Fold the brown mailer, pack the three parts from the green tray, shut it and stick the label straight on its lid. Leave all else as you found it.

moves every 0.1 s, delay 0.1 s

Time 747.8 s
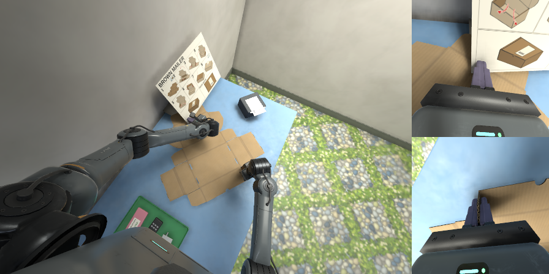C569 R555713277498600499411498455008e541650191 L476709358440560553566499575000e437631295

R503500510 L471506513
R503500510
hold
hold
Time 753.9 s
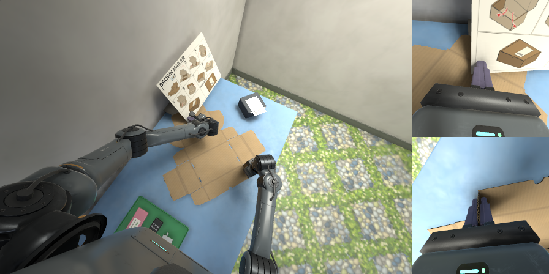C569 R558713281494600498412494453007e540649196 L477708359443561554568498574000e436630295

R506502500
hold
R506502500
hold
R506502501
hold
R506502501500499498500
hold
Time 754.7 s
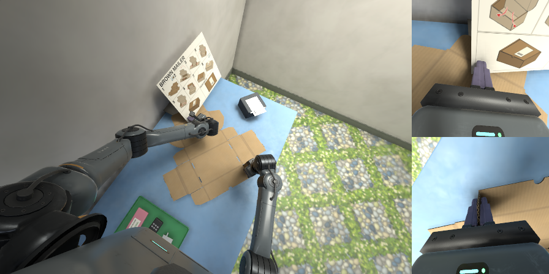C569 R559713281494600498412494453008e540649196 L477708359443561554568498574000e436630295

hold
R506502501500500497500
hold
hold
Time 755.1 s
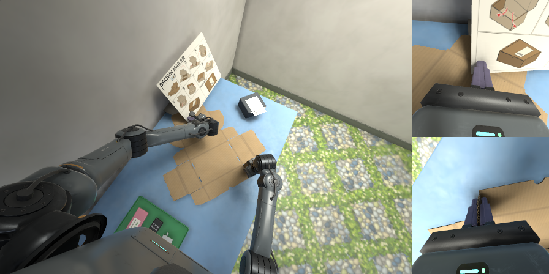C569 R559713281494600498412494452008e540649197 L477708359443561554568498574000e436630296

hold
R506502501
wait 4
R506502501
hold
